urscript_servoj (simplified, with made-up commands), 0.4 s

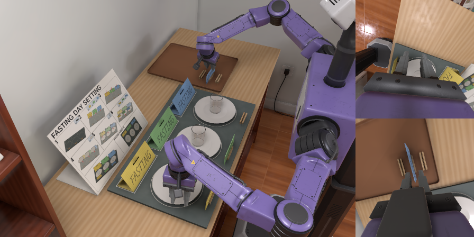R joints 116 39 45 86 61 102 -73, 557 -362 109, -5 -47 -88, -99 16 -3, 22. L joints 132 85 53 110 -48 -121 -19, 427 447 164, -4 10 -99, 99 11 -3, 32. Torso joints 716. Base. Camera 228 1014 1094, 25 -68 -69, -94 -34 0
right: servoj([2.0302, 0.6878, 0.7910, 1.5022, 1.0570, 1.7887, -1.2772])
right: rq_move(196)
left: servoj([2.3033, 1.4875, 0.9209, 1.9142, -0.8419, -2.1121, -0.3366])
left: rq_move(167)
set_torso([0.716])
set_base([0.000, 0.000, 0.0000])

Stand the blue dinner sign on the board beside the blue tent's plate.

right: servoj([1.9982, 0.6958, 0.7839, 1.4677, 1.0453, 1.7422, -1.3799])
left: servoj([2.3016, 1.4880, 0.9199, 1.9141, -0.8443, -2.1093, -0.3386])
set_base([0.000, 0.000, -0.0001])
